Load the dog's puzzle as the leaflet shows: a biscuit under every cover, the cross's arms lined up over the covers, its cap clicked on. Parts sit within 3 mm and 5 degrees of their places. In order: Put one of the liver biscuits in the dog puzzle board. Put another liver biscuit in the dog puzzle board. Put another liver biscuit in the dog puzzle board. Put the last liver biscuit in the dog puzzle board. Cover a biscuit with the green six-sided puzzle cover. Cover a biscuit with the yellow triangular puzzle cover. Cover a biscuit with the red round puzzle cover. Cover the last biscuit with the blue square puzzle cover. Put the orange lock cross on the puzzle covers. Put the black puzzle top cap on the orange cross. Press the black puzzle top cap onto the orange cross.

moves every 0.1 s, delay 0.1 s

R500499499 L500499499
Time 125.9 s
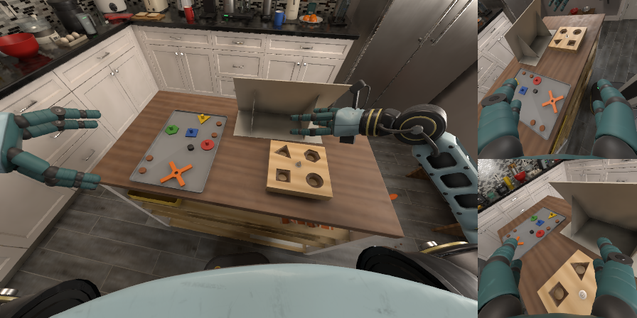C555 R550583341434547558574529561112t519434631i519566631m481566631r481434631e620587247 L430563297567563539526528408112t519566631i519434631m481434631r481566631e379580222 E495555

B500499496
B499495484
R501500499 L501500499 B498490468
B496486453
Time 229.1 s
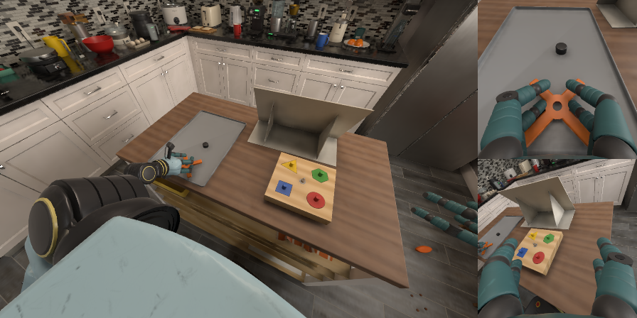C552 R608584282487547587596529499112t519434631i519566631m481566631r481434631e601588166 L444640358533562571591500458016t519517629i519485628m481476631r481524631e415605243 E535551

L500482500
L509472503500501500500m500501501
L523468508501503500500r500498500e495504517
L539472514501505500500r500497500
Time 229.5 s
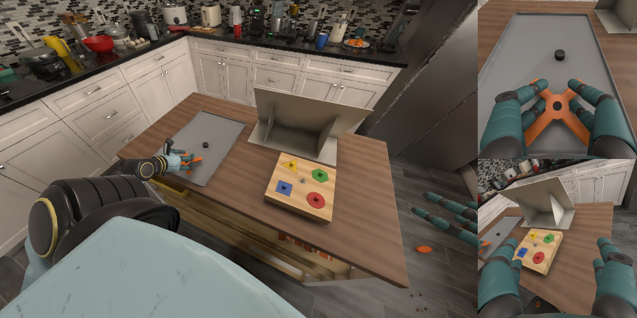C552 R608584282487547587596529499112t519434631i519566631m481566631r481434631e601588166 L446633358534562571591499458029t519523631i519478631m481474631r481526631e415605243 E535551

L551479519500506500500m500503500
L557484521500507500500m500503499r500496500
L560486521500507500500m500504499
L561487521500508500500
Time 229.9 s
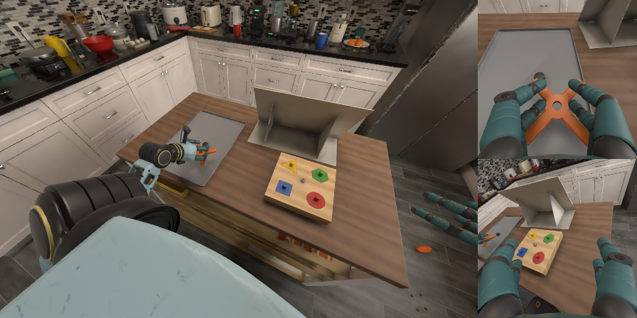C552 R608584282487547587596529498112t519434631i519566631m481566631r481434631e601588166 L463626365538562569587500451030t519523631i519477631m481474632r481525632e415610256 E535551

L561487520500508500500m500504499r500496499
L562488517500507500500
L563488513501506499500m500505499r500495499
L564489508501505499500m500505498e530508541
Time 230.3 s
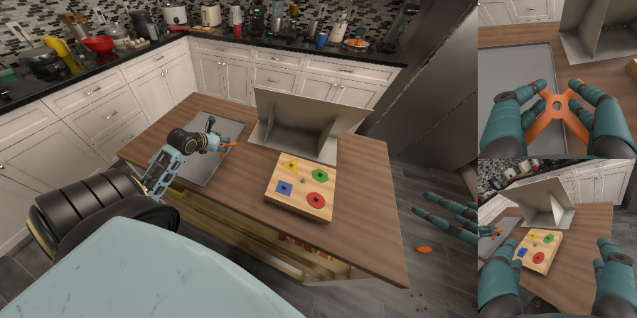C552 R608584282487547587596529498112t519434631i519566631m481566631r481434631e601588166 L485622372543562565583500444030t519523631i519477631m481475632r481525632e421616274 E535551

L565489502500504499500
L564491494500503500500m500505498
L564493487r500494498
L563494479500500499500m500506499
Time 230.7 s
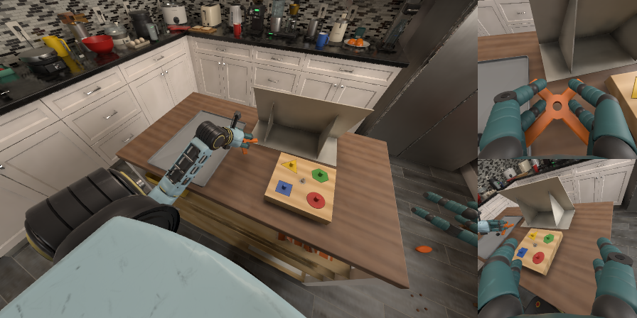C552 R608584282487547587596529498112t519434631i519566631m481566631r481434631e601588165 L508619373546562564581500441030t519523631i519477631m481475631r481525632e433618287 E535551

L561495472500498499500
L558496466500496499500e543506496
L554497461501495500500m500507499e541505491
L551499457501494500500r500494499e540504487
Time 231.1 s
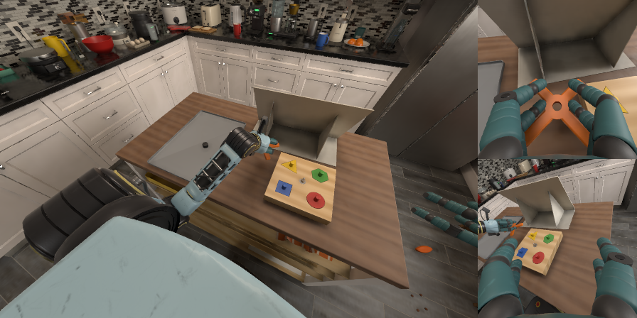C552 R608584282487547587596529498112t519434631i519566631m481566631r481434631e600588165 L529618363544562565583500444031t519523631i519477631m481475631r481525631e449621289 E535551

L549500454500494499500e541503483
L548500453500493499500r500493499e541501481
L547500453500493499500m500507498e542498480
L545501455500493500500e539495481
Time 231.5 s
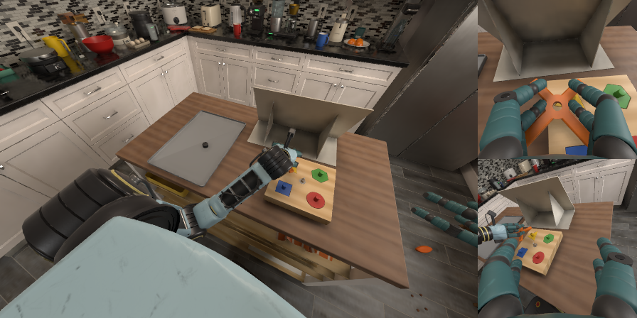C552 R608584282487547587596529498112t519434631i519566631m481566631r481434631e600588166 L547618348538562569587500451031t519523631i519477631m481475631r481525631e463622284 E535551

L542504458500494500500r500492498e535493485
L533508467500495500500m500508498e523494496
L520514479e510497503
L509514490e501499505
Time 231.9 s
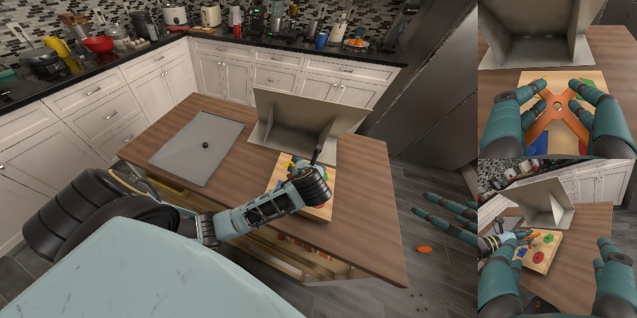C552 R608584282487547587596529498112t519434631i519566631m481566631r481434631e600588166 L561620335533561572591501458031t519523631i519477631m481475631r481525631e475620279 E535551

L501510496
hold
Lr500491498
L499499500
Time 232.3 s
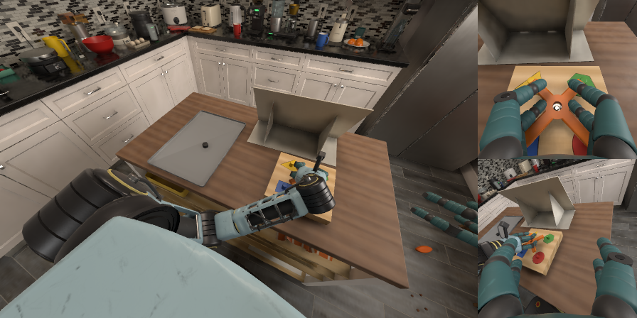C552 R608584282487547587596529499112t519434631i519566631m481566631r481434631e600588166 L562623333532561572591501458031t519523631i519477631m481475631r481525631e476620280 E535551

Lr500491497
Lm500509498
hold
L498499500
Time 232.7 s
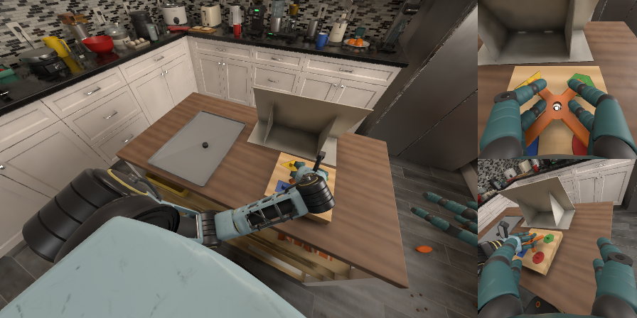C552 R608584282487547587596529499112t519434631i519566631m481566631r481434631e600588166 L562623333533562572591501458031t519523631i519477631m481475631r481524631e476620280 E535551

Lr500491498
L498499500
hold
Lm500510498r500490498
hold
L498501500
L498508500500499499500
L498516500
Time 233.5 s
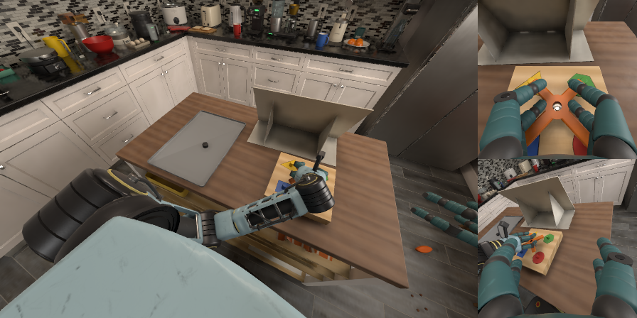C552 R608584282487547587596529499112t519434631i519566631m481566631r481434631e600588166 L562623333533562572591501458031t519523631i519477631m481475631r481524631e475620280 E535551

L498519500
L498517499
L499510499m500511498
Lr500489498
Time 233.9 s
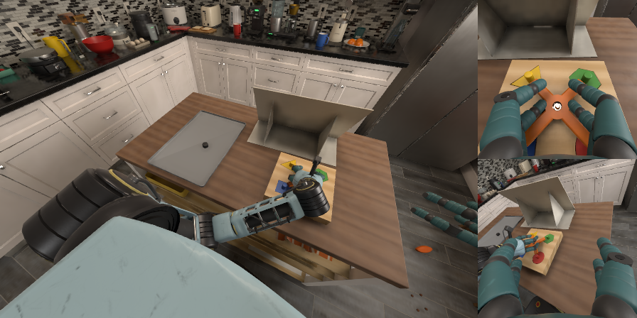C552 R608584282487547587596529499112t519434631i519566631m481566631r481434631e600588166 L562629333532561572591500459031t519523631i519477631m481475631r481524631e473621279 E535551

L499501500
Lm500511497
Lr500489497
Lt500506499i500494500m500506497r500494497
L498499500t500509500i500491500m500501498r500499498
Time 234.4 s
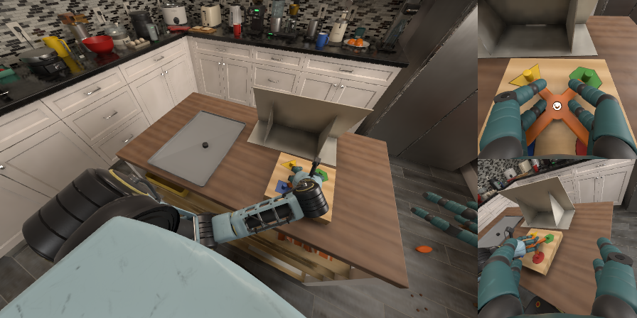C552 R608584282487547587596529499112t519434631i519566631m481566631r481434631e600588166 L562630333532561572591500459031t519523631i519477631m481476632r481524632e473621279 E535551

Lm500500498r500500498
Lm500499499r500501499
Lm500498499r500502499
Lm500497500r500503500
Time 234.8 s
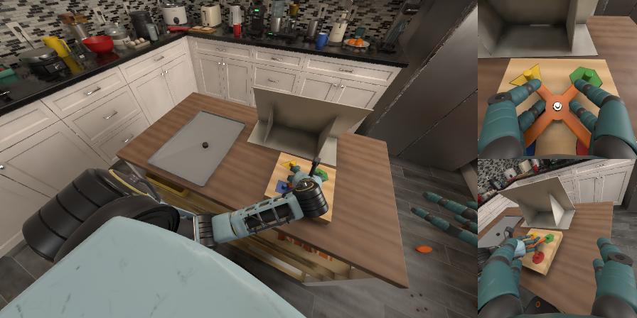C552 R608584282487547587596529499112t519434631i519566631m481566631r481434631e600588166 L562630333532561572591500459047t519532631i519469631m481474630r481526630e473621279 E535551

Lm500496500r500504500
Lm500495501r500504501
L499499500r500504501
hold
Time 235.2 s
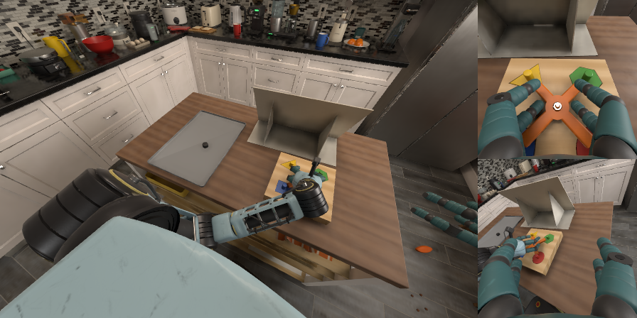C552 R608584282487547587596529499112t519434631i519566631m481566631r481434631e600588166 L562630333532561572591500459048t519532631i519468631m481470630r481530630e473621279 E535551

L499497500
L499493499
L498488499
L498485499
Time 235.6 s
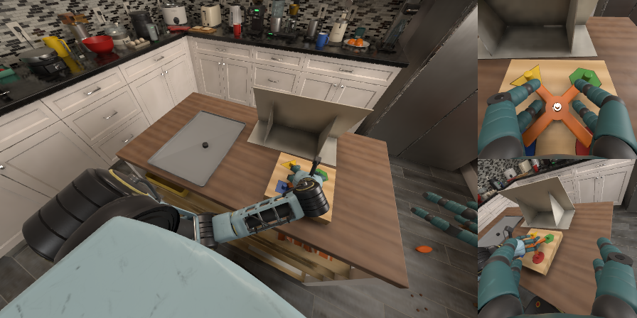C552 R608584282487547587596529499112t519434631i519566631m481566631r481434631e600588166 L562629333532561572591500459048t519532631i519468631m481468631r481532631e473621279 E535551

L499485500
L499489500
hold
hold
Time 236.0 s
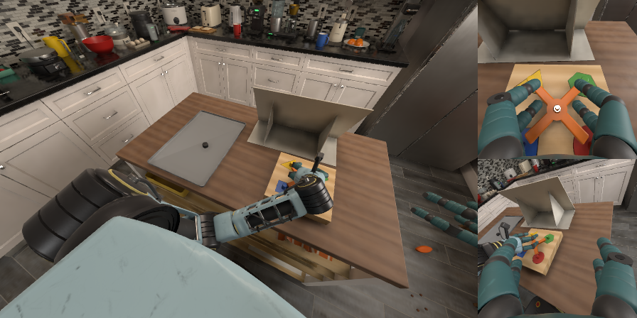C552 R608584282487547587596529499112t519434631i519566631m481566631r481434631e600588166 L562624333532561572591500459048t519532631i519468631m481468631r481532631e475621279 E535551

hold
L498487500e504498505
L495475502e507497507
L481470510500499499500e499499509
L464474519500497499500e487503508
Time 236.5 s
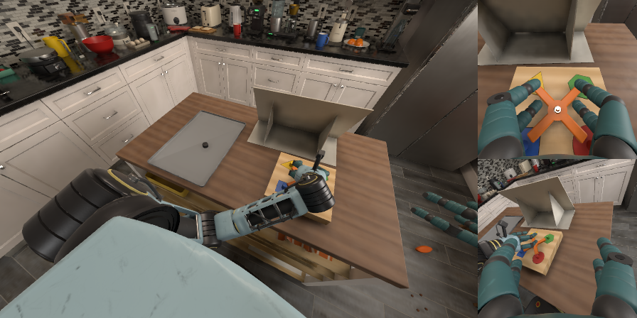C552 R608584282487547587596529499112t519434631i519566631m481566631r481434631e600588166 L562621333532561572591500459048t519532631i519468631m481468631r481532631e476620280 E535551

L449484527500496500500e473506508
L441491531501495500500e466507507
L438497532501495500500e461506506
L438499532501495500500e459504505
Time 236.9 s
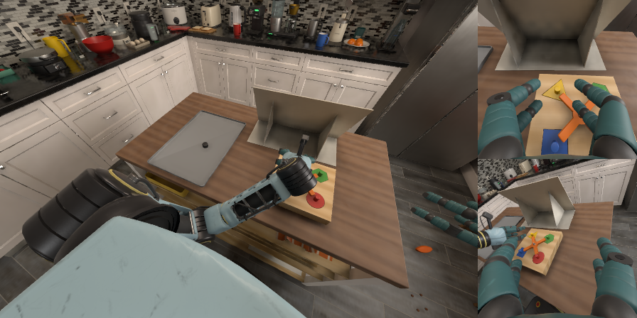C552 R608584282487547587596529499112t519434631i519566631m481566631r481434631e600588166 L547614341531561573592499462048t519532631i519468631m481468631r481532631e468622283 E535551

L439500532501495500500e459502503
L438501533501495501500e459500502
L438502533501494500500e460499500
L438504532501495500500e460497498
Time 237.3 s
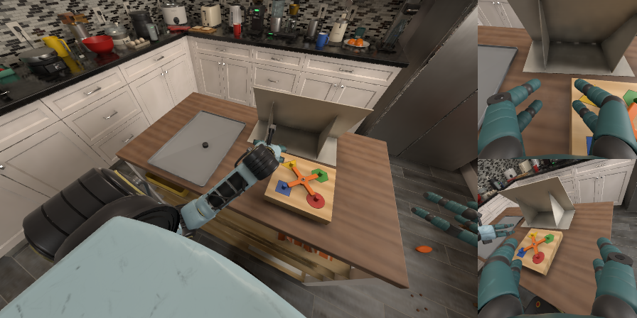C552 R608584282487547587596529499112t519434631i519566631m481566631r481434631e600588166 L526614352527561575594499467048t519532631i519468631m481468631r481532631e454623283 E535551

L439506532501495500500e460495496
L439507531501495501500e462493494
L439509531501494501500e464492493
L439510531501494500500e466491492
